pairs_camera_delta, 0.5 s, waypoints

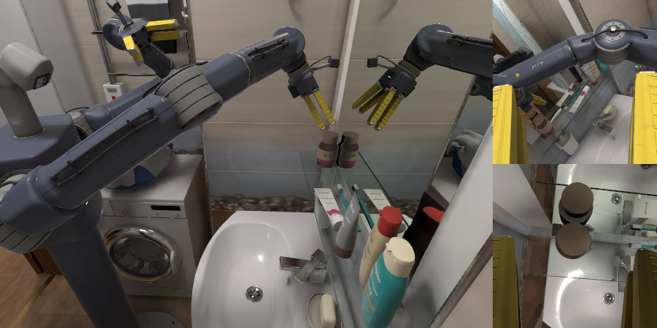R 240 -141 785, 55 73 40, -6 52 -85, 110. L -231 -320 671, 70 42 -58, -67 67 -32, 110. Camera 1642, -1 -86 -52

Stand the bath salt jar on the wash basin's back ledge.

R: position x=+44 y=+52 z=+29 rotation rx=+0.0 ry=-0.2 rz=-0.1 grip=-42 | L: position x=+0 y=+0 z=+0
